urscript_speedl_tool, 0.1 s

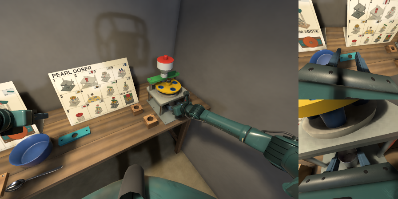R 144 541 545, -40 53 75, 88 0 47, 49. L -425 357 299, -11 71 70, 99 1 15, 44. Base. Camera 580, 0 67 74, 100 0 0

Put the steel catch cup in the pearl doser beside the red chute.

speedl(in_tool([0.033, -0.001, 0.046, 0.00, 0.00, 0.00]), a=5) # right
rq_move(167) # right
speedl(in_tool([0.000, 0.000, 0.000, 0.00, 0.00, 0.00]), a=5) # left
rq_move(152) # left
set_base([0.000, 0.000, 0.00])
